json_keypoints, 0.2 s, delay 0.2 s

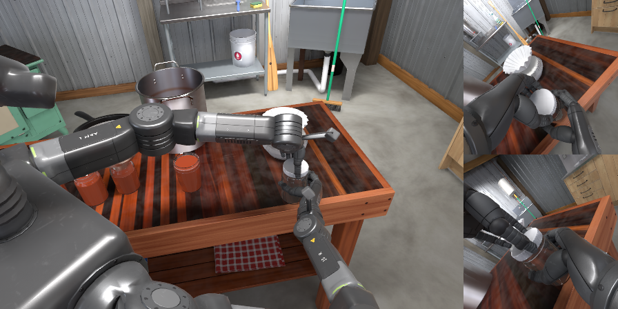R 602 -125 73, 38 90 -21, 92 -39 1, 67, tips 16 7 124, 22 88 125, 5 89 125, -11 90 122, -27 89 109. L 601 -137 131, 5 -10 -99, -90 -43 0, 62, tips 16 -10 125, 21 -86 126, 3 -88 125, -13 -82 122, -28 -84 109. Camera -33 -400 736, 60 48 -64, 58 -81 -6
{"right": {"points": [555.8, -232.6, 98.2, 561.4, -107.7, 72.8, 641.7, -141.4, 73.9], "thumb": [15.8, 6.5, 124.1], "index": [21.7, 87.8, 125.2], "middle": [4.9, 89.2, 125.4], "ring": [-11.5, 90.2, 121.6], "little": [-26.9, 89.0, 109.2]}, "left": {"points": [594.8, -124.4, 250.7, 563.7, -154.6, 131.5, 637.8, -119.1, 131.5], "thumb": [16.1, -9.7, 124.8], "index": [21.0, -85.9, 125.6], "middle": [3.3, -87.7, 125.2], "ring": [-12.6, -82.2, 121.6], "little": [-27.8, -83.8, 109.2]}}

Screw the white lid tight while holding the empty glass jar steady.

{"right": {"points": [555.2, -231.9, 96.2, 567.4, -109.7, 70.8, 634.1, -137.6, 71.6], "thumb": [15.3, 54.7, 112.1], "index": [19.9, 62.1, 122.5], "middle": [4.9, 74.9, 123.8], "ring": [-11.0, 83.4, 121.6], "little": [-27.6, 88.8, 108.9]}, "left": {"points": [599.3, -122.0, 251.1, 564.3, -132.9, 132.0, 631.6, -138.5, 131.9], "thumb": [17.7, -52.5, 112.7], "index": [20.0, -60.1, 121.7], "middle": [4.5, -70.8, 122.3], "ring": [-12.6, -75.2, 120.6], "little": [-27.9, -82.1, 109.1]}}
